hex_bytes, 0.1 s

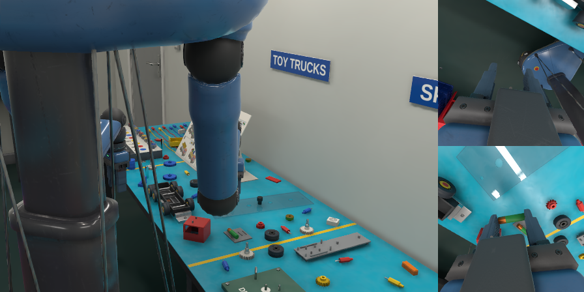R 35 580 1274, 1 100 -1, 100 -1 -9, 49. L -327 577 1349, 0 100 0, 63 0 -78, 52. Base. Camera 668, 0 31 95, 100 -1 0

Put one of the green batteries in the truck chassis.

8437C57E87FC80371A96E80080080080080080071D800800800
